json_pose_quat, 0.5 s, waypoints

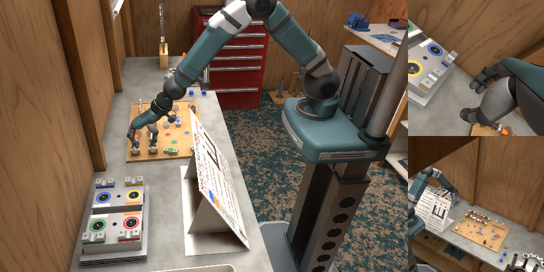R 652 -2 197, 0 0 -100, 100 -4 0, 39, tips 15 20 124, 24 74 125, 7 74 125. Base. Camera 533 873 846, -8 -81 -58, -100 9 2
{"arm": {"position": [0.652, -0.002, 0.197], "rotation": [0.002, -0.720, -0.694, -0.002], "gripper": 0.039, "thumb": [0.015, 0.020, 0.124], "index": [0.024, 0.074, 0.125], "middle": [0.007, 0.074, 0.125]}, "base": [0.000, 0.000, 0.000]}

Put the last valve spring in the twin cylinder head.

{"arm": {"position": [0.612, -0.191, 0.188], "rotation": [-0.002, -0.823, -0.568, 0.001], "gripper": 0.040, "middle": [0.007, 0.075, 0.125]}, "base": [0.000, 0.000, 0.001]}
